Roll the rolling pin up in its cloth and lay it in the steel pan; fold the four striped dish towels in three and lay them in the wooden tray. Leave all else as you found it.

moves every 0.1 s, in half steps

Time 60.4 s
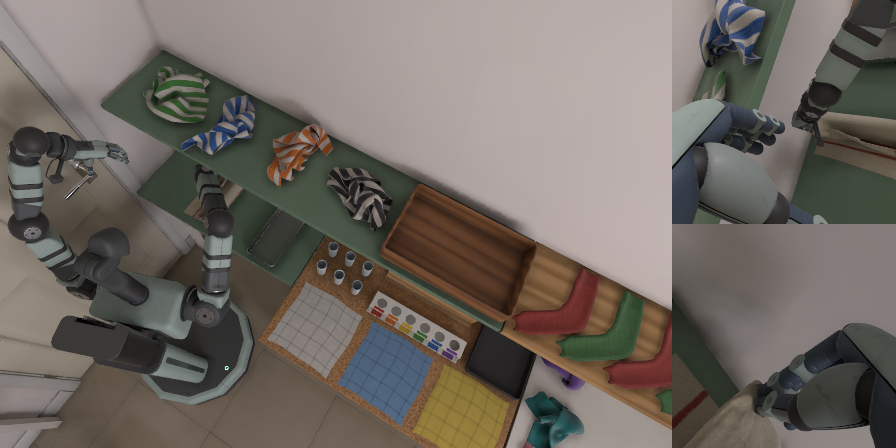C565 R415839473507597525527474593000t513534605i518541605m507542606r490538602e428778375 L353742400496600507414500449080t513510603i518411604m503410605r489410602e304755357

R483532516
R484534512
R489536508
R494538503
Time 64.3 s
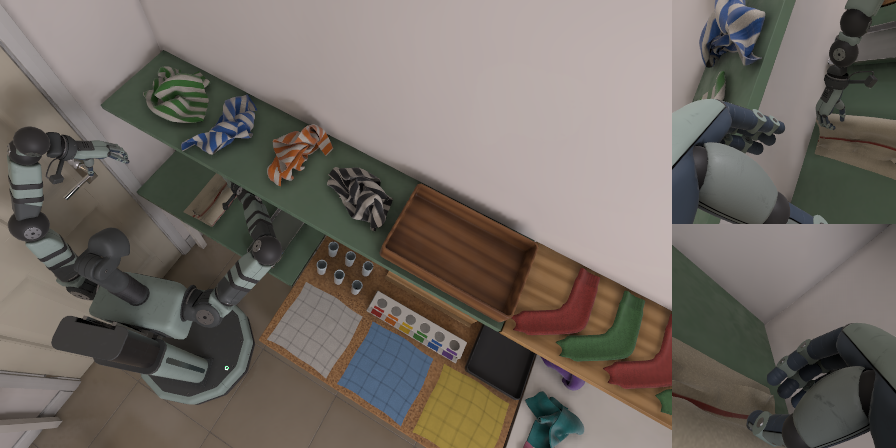C565 R412839448473591532445458572022t513522604i517557605m503556605r490556602e466782355 L353742400496600507414500449080t513510603i518411604m503410605r489410602e304755357

R506506467505464503500
R507506465505464503500
R506504467504464502500
R505504466504464502500
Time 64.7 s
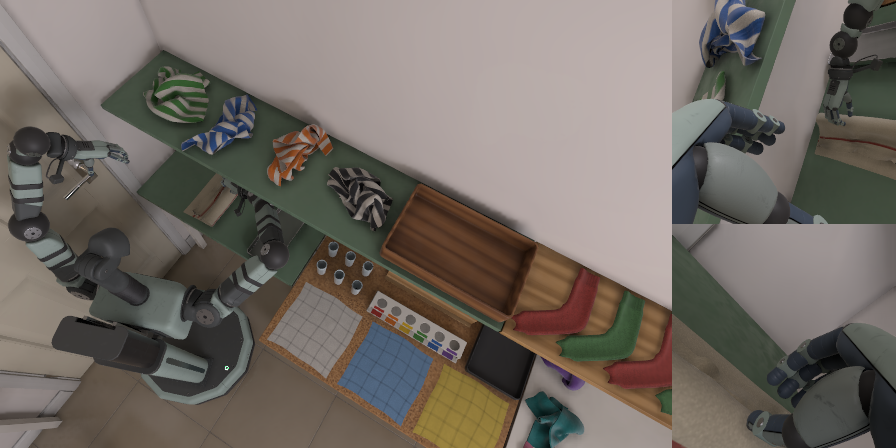C565 R413841441463589526429455554022t513522604i517557605m503556605r490556602e472787353 L353742400496600507414500449080t513510603i518411604m503410605r489410602e304755357

R504504468504466502500
R502504479504478502500
hold
R498498499
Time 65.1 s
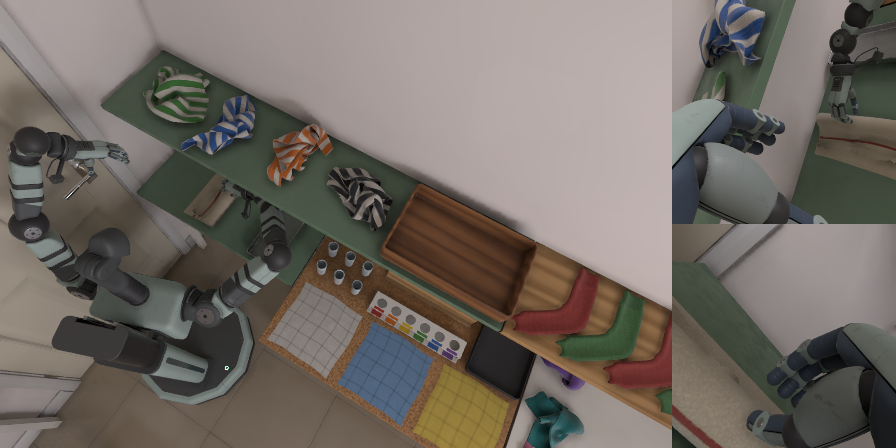C565 R414841437459588523423453543022t513522604i517557605m503556605r490556602e474790353 L353742400496600507414500449080t513510603i518411604m503410605r489410602e304755357

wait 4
R496500498
hold
R496498498
hold
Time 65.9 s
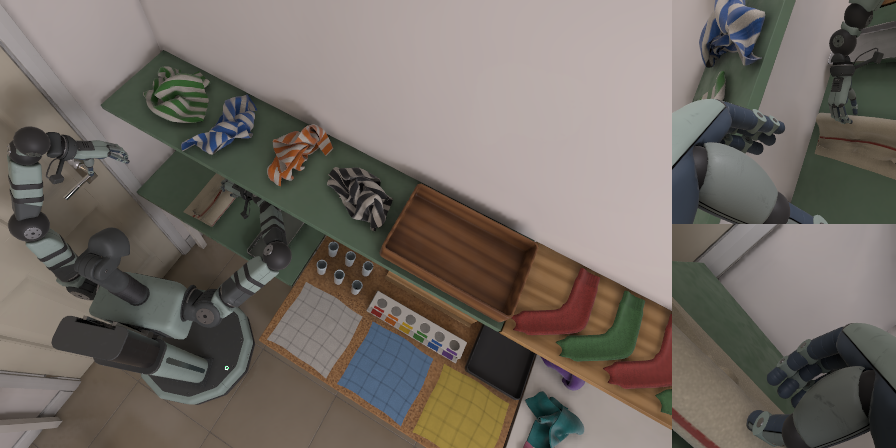C565 R414841437459588523423453543022t513522604i517557605m503556605r490556602e473790353 L353742400496600507414500449080t513510603i518411604m503410605r489410602e304755357

R498498499
Rt504502501i501503501m500501500
Rt523512498i502520501m500511503r499505501
Rt539528488i503540493m500534503r498523502
Rt538542474i503549483m500557491r497546494
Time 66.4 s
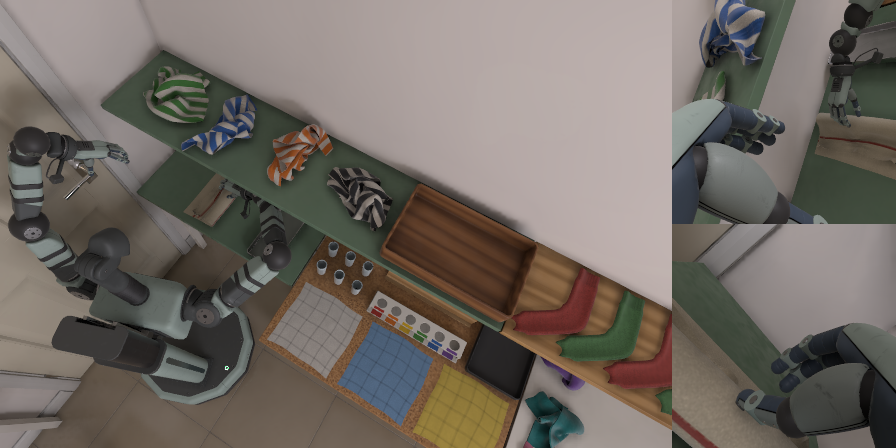C565 R413841438459588523423453543028t535532603i519577606m503570609r489564604e473790353 L353742400496600507414500449080t513510603i518411604m503410605r489410602e304755357

Rt518549464i503543477m500553483r497555481
Rt497541467i502525483r498538481
Rt493524480m501513490
Ri501504495m501509492r499507493
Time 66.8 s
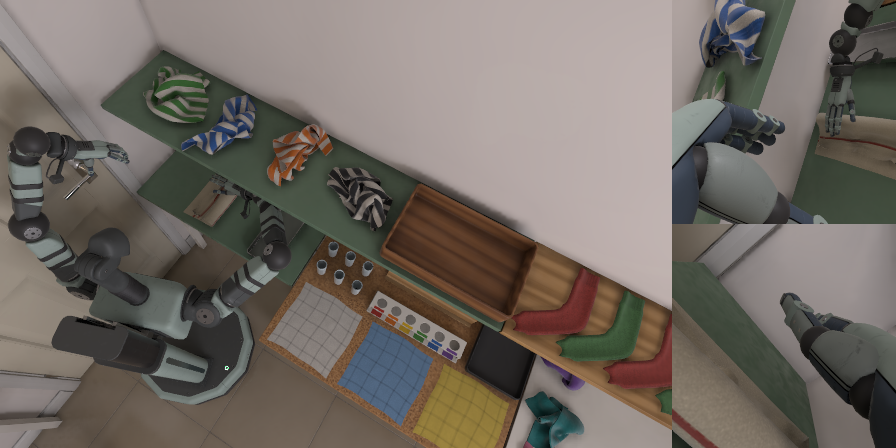C565 R413841438459588523423453543026t555581566i522618585m503621593r486616588e473790353 L353742400496600507414500449080t513510603i518411604m503410605r489410602e304755357

Rt494504498m500507493r499505495
R496508500
R491524500499498502500
R487538502501498503500
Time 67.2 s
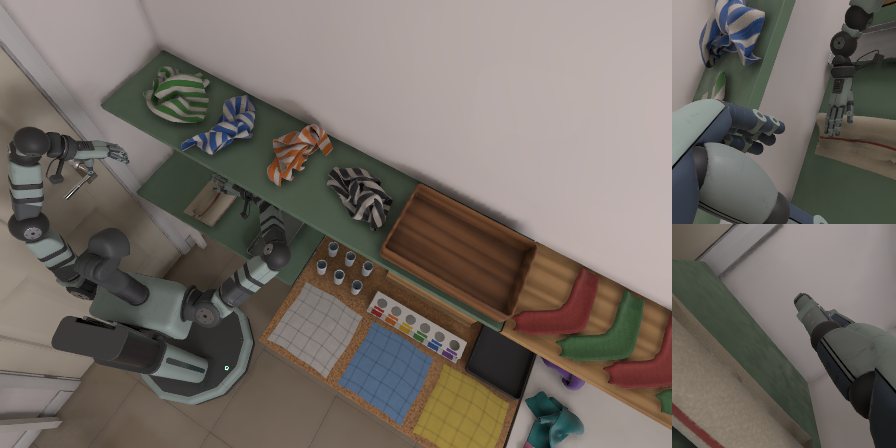C565 R413844438458588522423453543025t547587562i523621581m503629586r485622582e473791354 L353742400496600507414500449080t513510603i518411604m503410605r489410602e304755357

R486540504
R487540502503498504500
R486540501
R490530501
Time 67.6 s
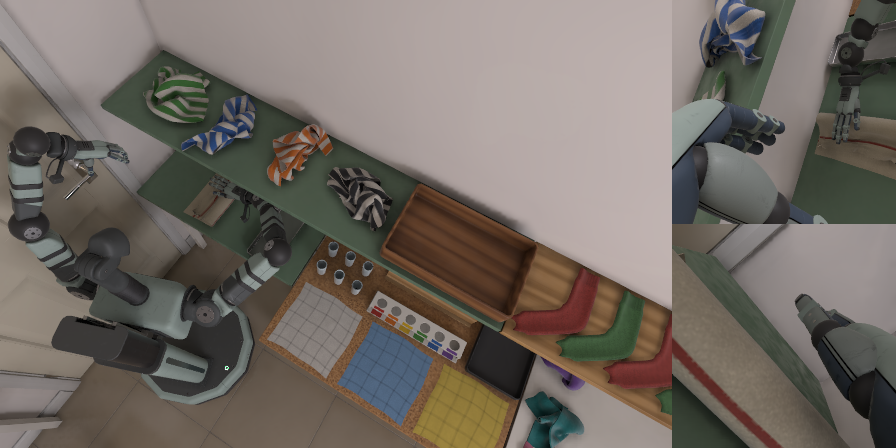C565 R410852438456587523424451542025t547587562i523621581m503629586r485622582e473795359 L353742400496600507414500449080t513510603i518411604m503410605r489410602e304755357

R493514501
hold
hold
hold
R499502497
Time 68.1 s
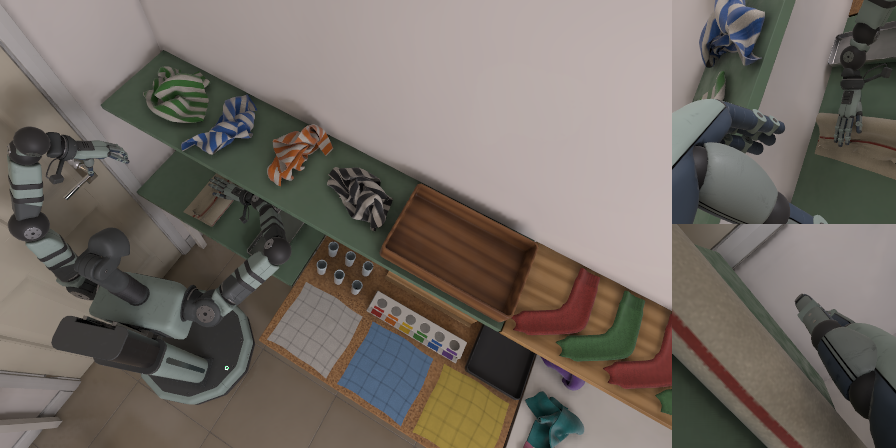C565 R409854439456587523424450541025t547587562i523621581m503629586r485622582e472796360 L353742400496600507414500449080t513510603i518411604m503410605r489410602e304755357

R499506497
R499510497
R500510500
R500510500
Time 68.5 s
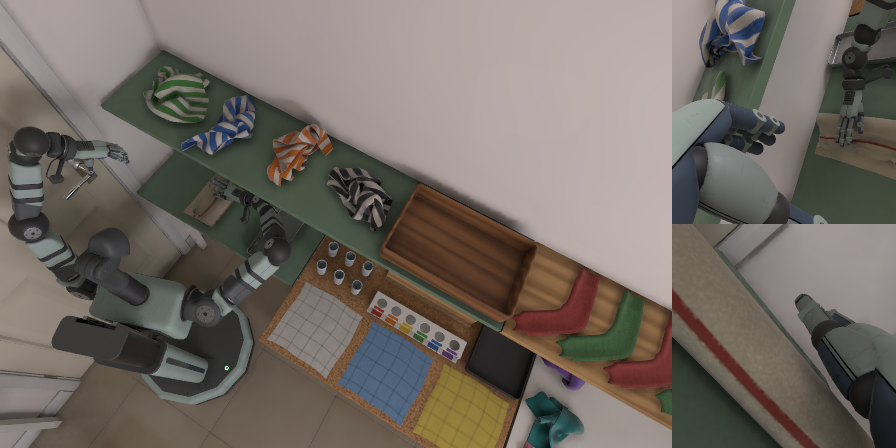C565 R409856439456587523424450541025t547587562i523621581m503629586r485622582e473797360 L353742400496600507414500449080t513510603i518411604m503410605r489410602e304755357

R498510499
R499510497
R499510497
R499510497
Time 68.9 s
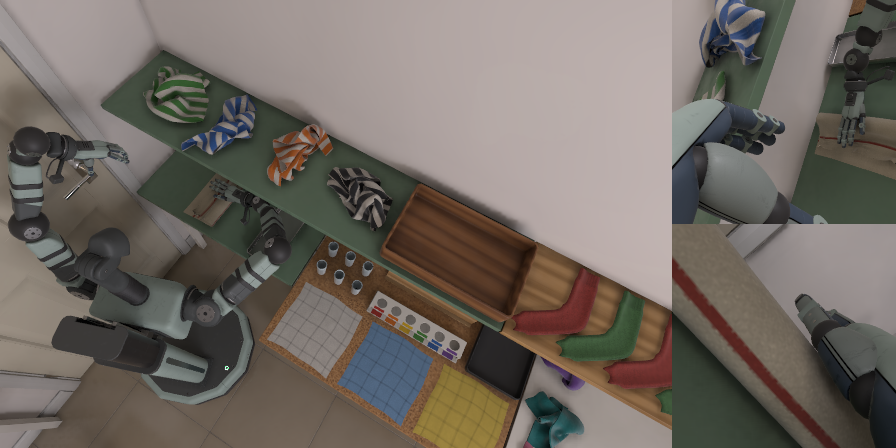C565 R409859439456587523424450541025t547587562i523621581m503629586r485622582e473798361 L353742400496600507414500449080t513510603i518411604m503410605r489410602e304755357

R498512499
R498510499
R499498497t500500501
hold
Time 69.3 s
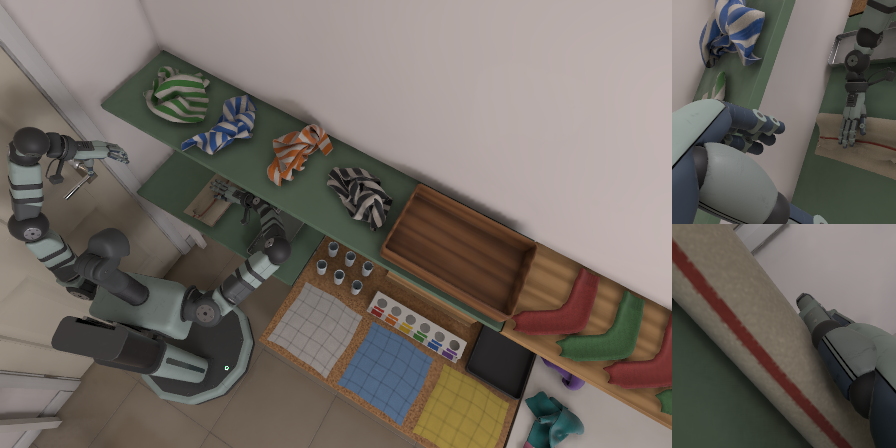C565 R409860439456587523424450541024t547588561i523621581m503629586r485622582e472798361 L353742400496600507414500449080t513510603i518411604m503410605r489410602e304755357

hold
hold
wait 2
R500500500
R506500497
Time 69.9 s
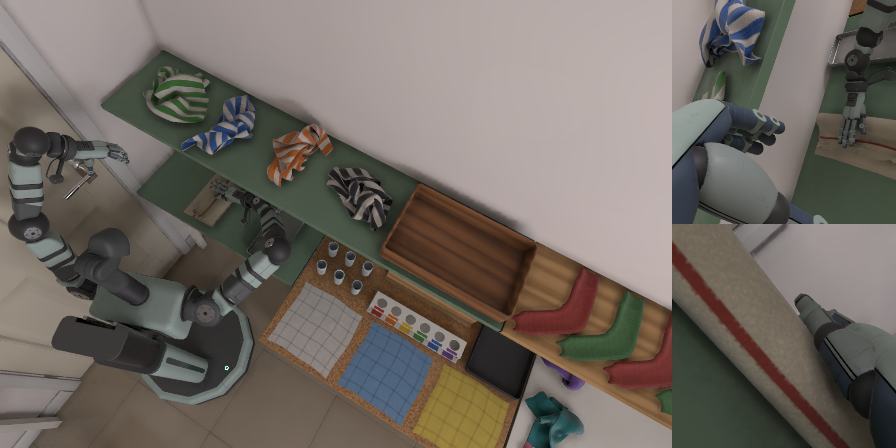C565 R409860439456587523424450541024t547587562i523621581m503629586r485622582e472798361 L353742400496600507414500449080t513510603i518411604m503410605r489410602e304755357

R514502491
R517502489t499500501
R517502489t500499501
R517502489
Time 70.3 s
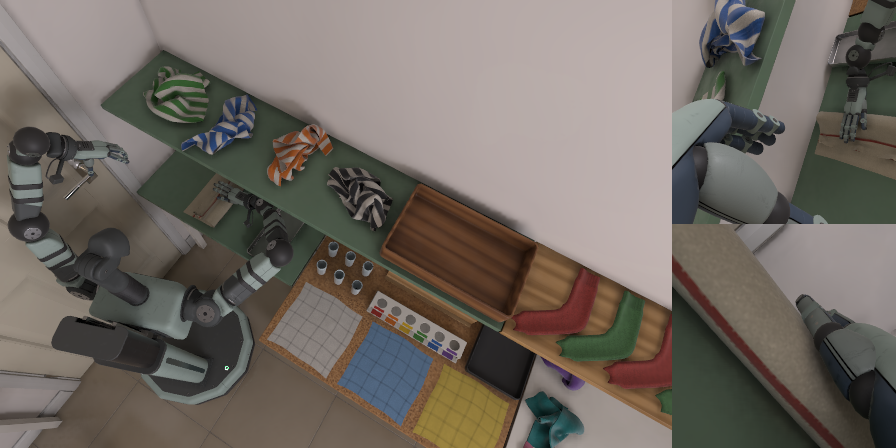C565 R413860437456587523424450541024t546588562i523621581m503629586r485622582e474798359 L353742400496600507414500449080t513510603i518411604m503410605r489410602e304755357

R517502489
R516502488
R515500490
R517500489
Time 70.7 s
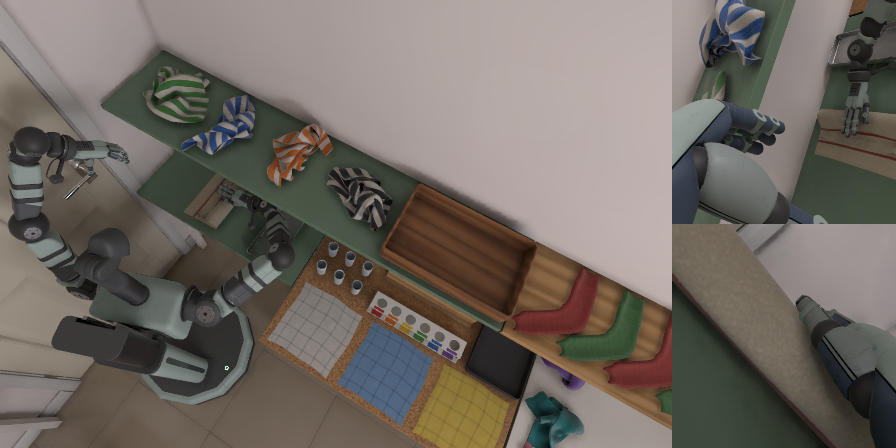C565 R417860435456587523424450542025t546587562i523621581m503629586r485622582e476798356 L353742400496600507414500449080t513510603i518411604m503410605r489410602e304755357

R517502489
R517500489
R515500490t502499501
R515500490
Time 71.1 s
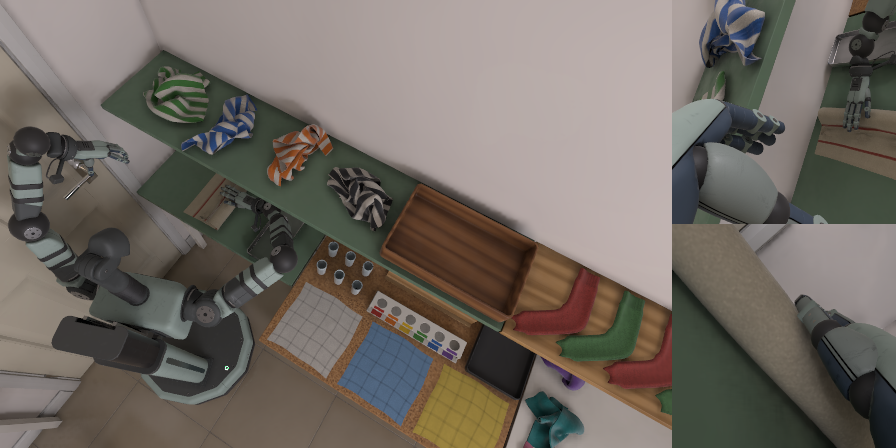C565 R420860433456587523424450541025t547587563i523621581m503629586r485622582e478799354 L353742400496600507414500449080t513510603i518411604m503410605r489410602e304755357

R516500488
R517500489
R517500489
R516500491
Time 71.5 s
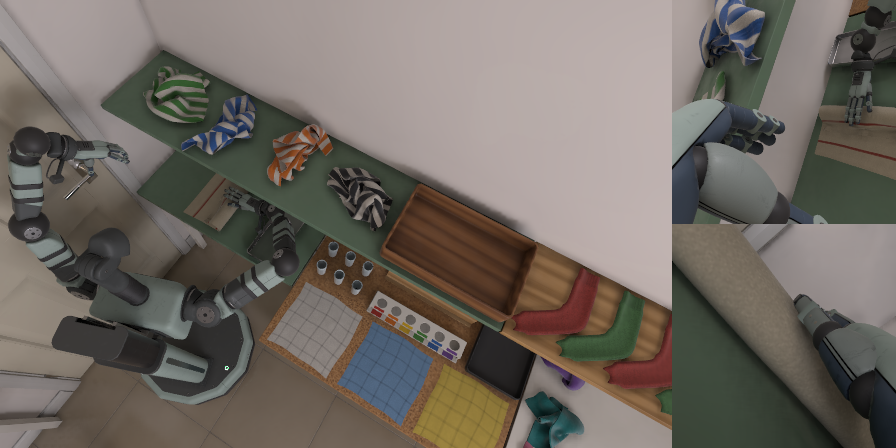C565 R424860431456587523424450542025t547587563i523621581m503629586r485622582e479799351 L353742400496600507414500449080t513510603i518411604m503410605r489410602e304755357

R515500490
R515500490t500500499
R515500490t499501499
R517500489
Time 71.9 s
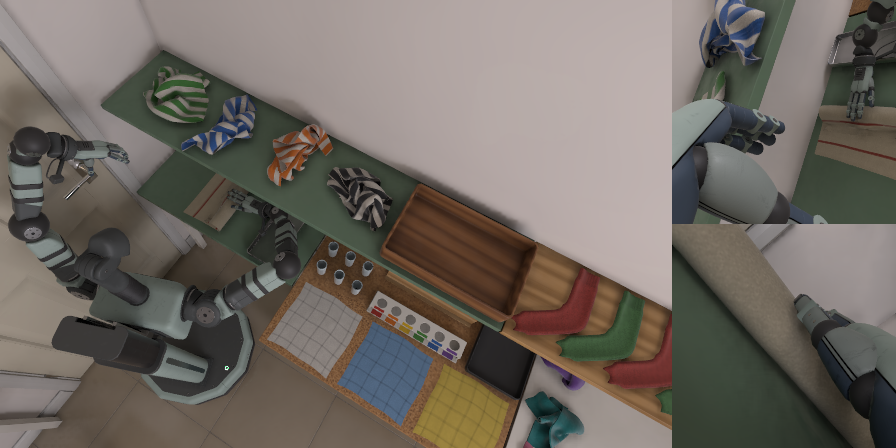C565 R428861429456587523424450541025t547587563i523621581m503629586r485622582e481799349 L353742400496600507414500449080t513510603i518411604m503410605r489410602e304755357

R517500489
R516500491i500500501
R515502490r501499501
R516502488
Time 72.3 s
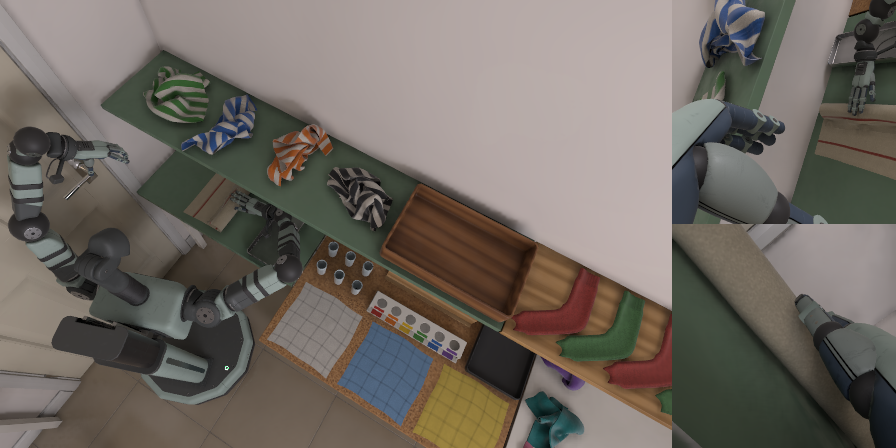C565 R432861427456587523424450541025t547587562i523622580m503629585r485623581e482800346 L353742400496600507414500449080t513510603i518411604m503410605r489410602e304755357

R516502488i499499501
R517502489
R515502490r500498502
R508502493
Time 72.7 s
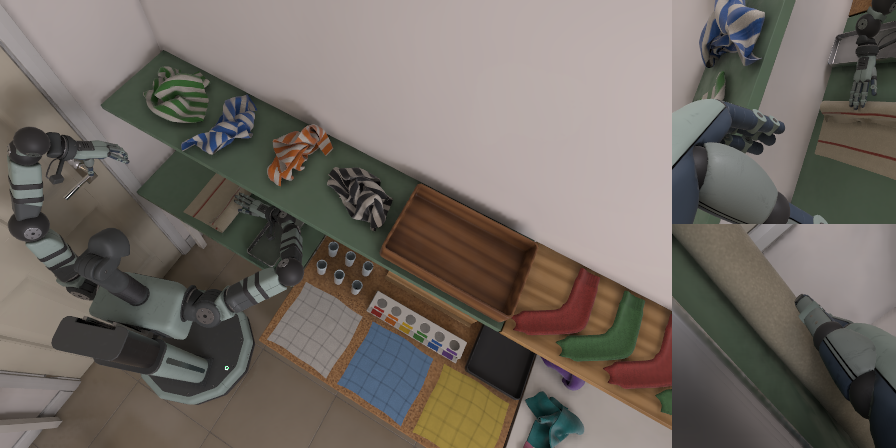C565 R435861425455586524424450541025t547587562i522621581m503629585r485622581e484800344 L353742400496600507414500449080t513510603i518411604m503410605r489410602e304755357

R502502496i500500499m501499501
hold
Rm501499502
Ri501500498r500498502
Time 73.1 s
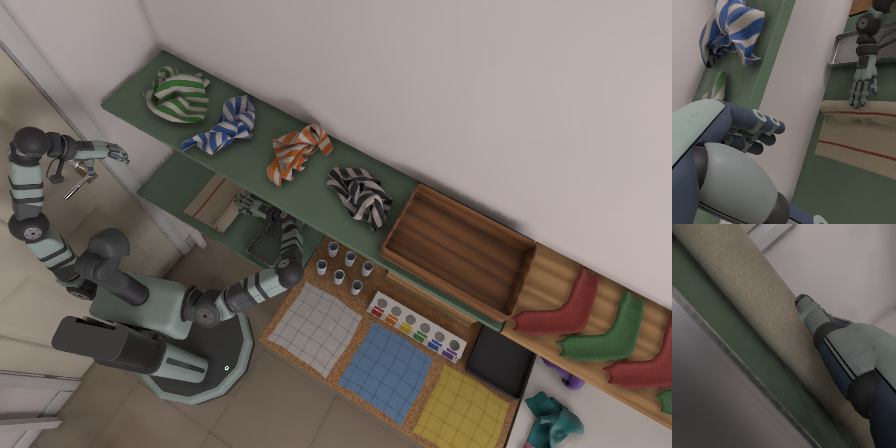C565 R435861425455586524424449541025t547587562i522621581m504630585r485622581e484800343 L353742400496600507414500449080t513510603i518411604m503410605r489410602e304755357

Ri501500498
Ri501500497m500499501
Ri501501496m500499500
R495502502
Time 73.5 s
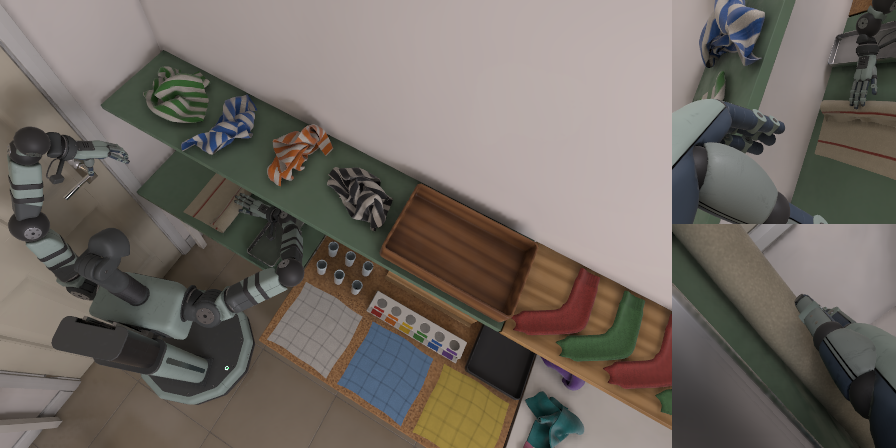C565 R435861425455586524424450541025t547587562i523621579m504630585r485622581e484800343 L353742400496600507414500449080t513510603i518411604m503410605r489410602e304755357

R486502504i500499502m500498502r500498503
R479502509i499498504
R476500510
R476502510i499499502
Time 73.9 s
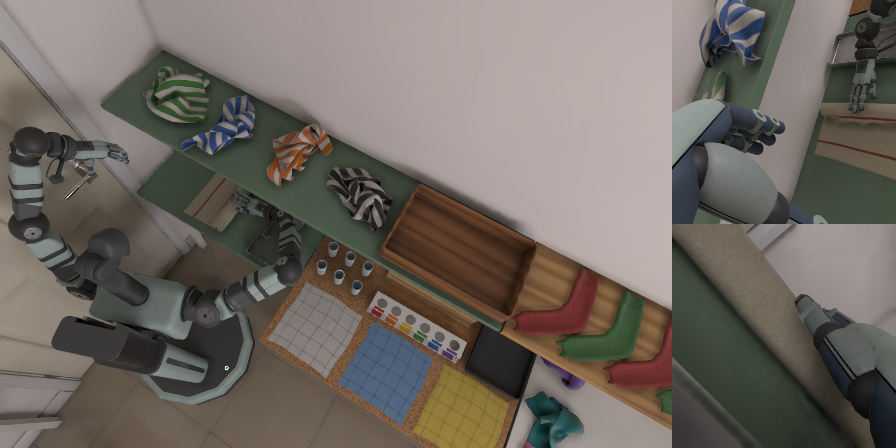C565 R432861427456586524424450541025t547587562i523621580m504629586r485622581e483800345 L353742400496600507414500449080t513510603i518411604m503410605r489410602e304755357

R476502510m500498502
R476502510i500499502r500497503
R476502510i500498502m499500500
R476502510i500498502m500501499
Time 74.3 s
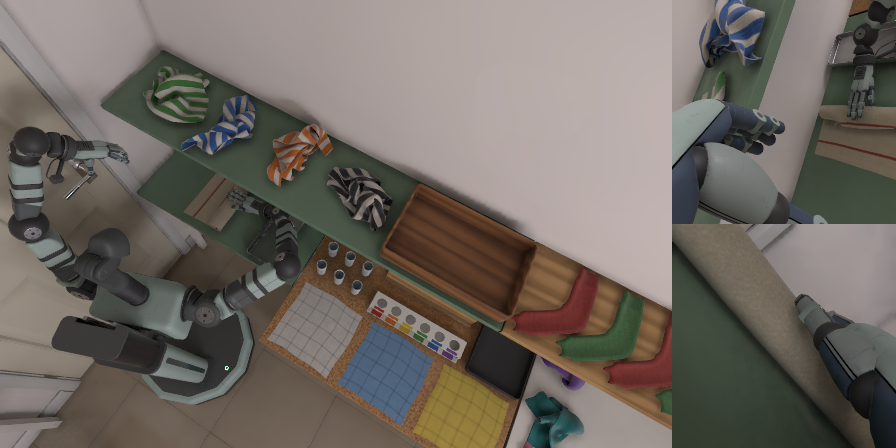C565 R427861429456587523424450541024t547587562i522621581m504628587r485621582e481799349 L353742400496600507414500449080t513510603i518411604m503410605r489410602e304755357

R478500511i500498502
R476500510m500501499
R475500512i500501500r500499501
R476500510r500501500
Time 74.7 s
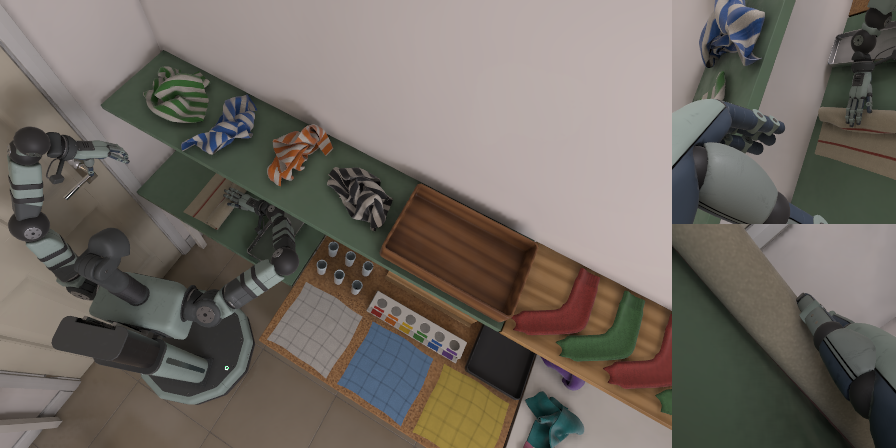C565 R424861431456587523424450541023t547588561i522620582m504629586r485619584e479799352 L353742400496600507414500449080t513510603i518411604m503410605r489410602e304755357

R476502510r500502498
R476502510t500499502
R478502511i500501499r500502497
R478502511r500502497
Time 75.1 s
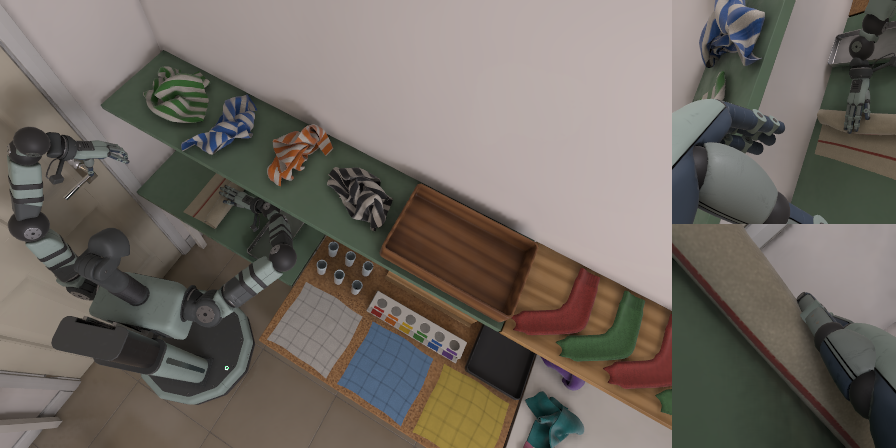C565 R419860434455586523424450541024t547588561i523621581m504629586r485620584e477799355 L353742400496600507414500449080t513510603i518411604m503410605r489410602e304755357

R478502511t501498503
R476504510i500501499
R476504510
R481504510t500498503r500502498
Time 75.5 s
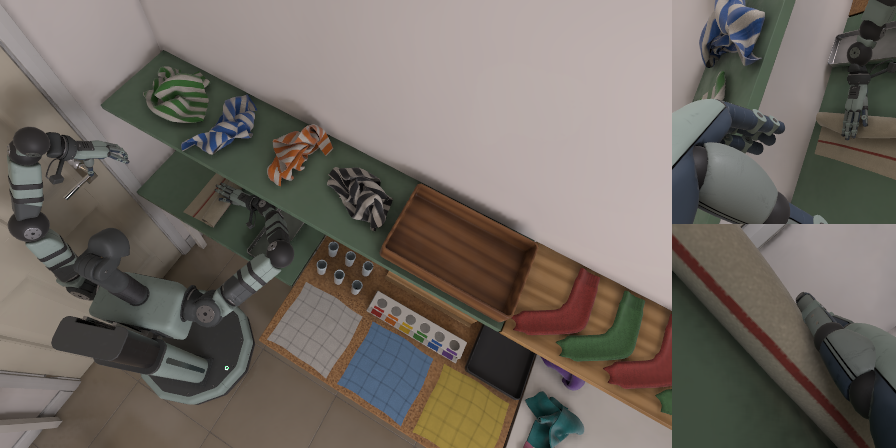C565 R414860436455586523424450541025t547588561i523622580m504629586r486620584e475798358 L353742400496600507414500449080t513510603i518411604m503410605r489410602e304755357

R488506505501500498500t501497504
Rt499498504r500502497
hold
Rt500498504
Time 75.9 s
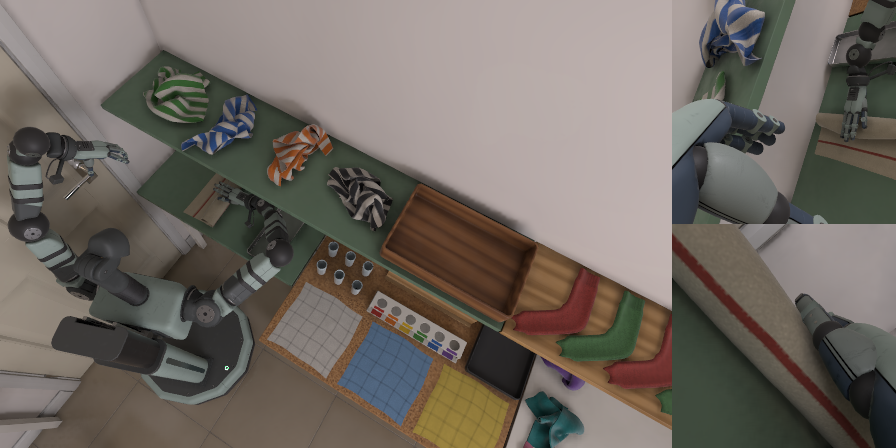C565 R413860437455586523424449541025t547587562i523622580m504629586r486621584e474798359 L353742400496600507414500449080t513510603i518411604m503410605r489410602e304755357

R496508500r500501499
R488504505r499502498
R482502508t500498503
R479504509t501498503r500502498
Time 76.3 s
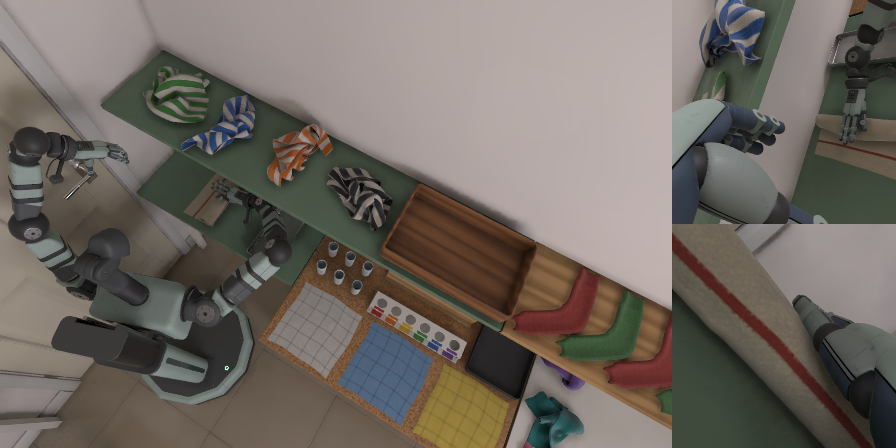C565 R411859438455586523424449541026t547587564i523622580m504629586r485622582e473798360 L353742400496600507414500449080t513510603i518411604m503410605r489410602e304755357

R478504511t500498502r500501498
R478504511
R478504511t501499501
R478502511t499500501r500501499
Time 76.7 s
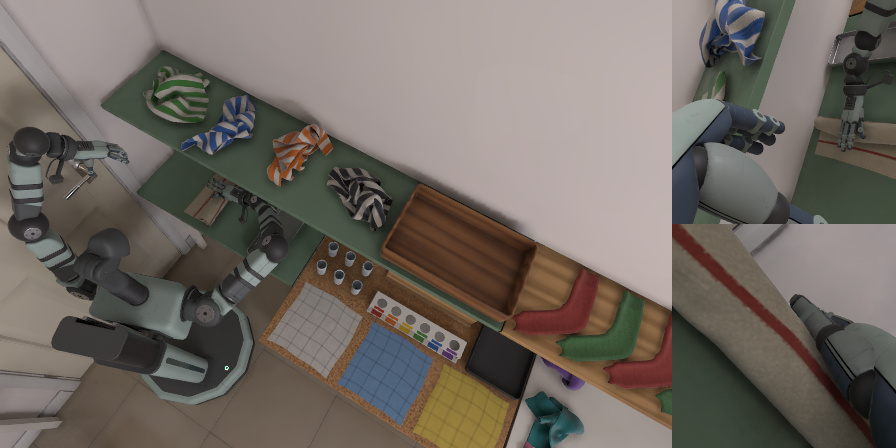C565 R406859440456587523424450541027t548585564i523622580m504629586r485621583e471798363 L353742400496600507414500449080t513510603i518411604m503410605r489410602e304755357

R481502510r500502498
R479502509t498500500r500501498
R477502508t499500499r500502498
R477502508t499500499r500500499
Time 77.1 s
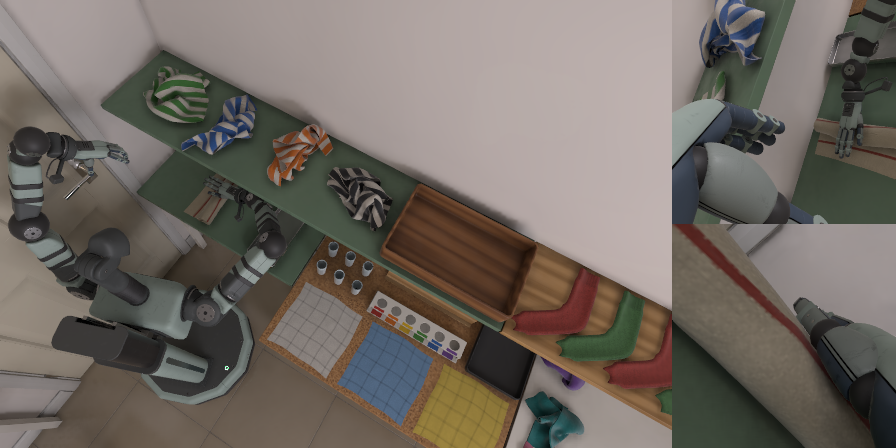C565 R402859443456587523424450541026t545586564i523622580m504629586r485623581e468798366 L353742400496600507414500449080t513510603i518411604m503410605r489410602e304755357

R479502509t500500499r500499500
R479502509t499501499r500499501
R476502510
R476502510t499501499
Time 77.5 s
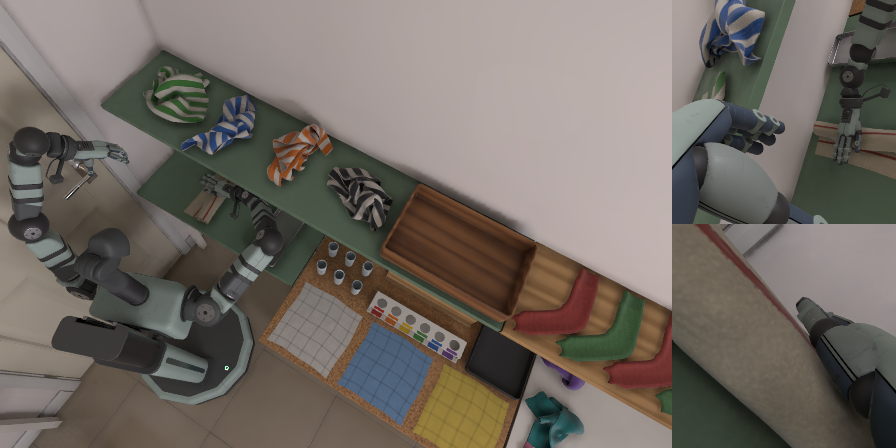C565 R398859445456587523424450541026t544587563i523622580m504629586r485622582e465798369 L353742400496600507414500449080t513510603i518411604m503410605r489410602e304755357

R479502509t500501499
R479502509
R481502510
Rt502500500
